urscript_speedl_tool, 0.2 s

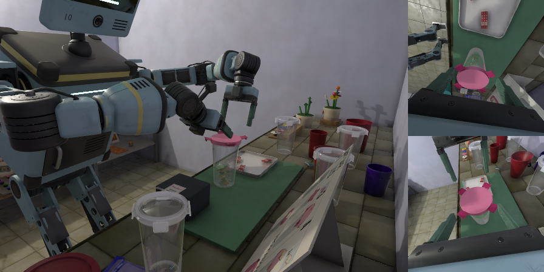R 39 227 795, 45 58 68, 83 0 -56, 94. L 117 221 913, -18 94 -29, 83 -1 -56, 94. Base. Camera 450, 1 29 96, 100 -2 0

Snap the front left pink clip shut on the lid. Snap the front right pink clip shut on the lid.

speedl(in_tool([-0.037, 0.002, 0.073, 0.00, 0.00, 0.00]), a=5) # right
rq_move(36) # right
speedl(in_tool([-0.021, -0.001, 0.071, 0.03, -0.03, -0.01]), a=5) # left
rq_move(37) # left
set_base([0.000, 0.000, 0.00])
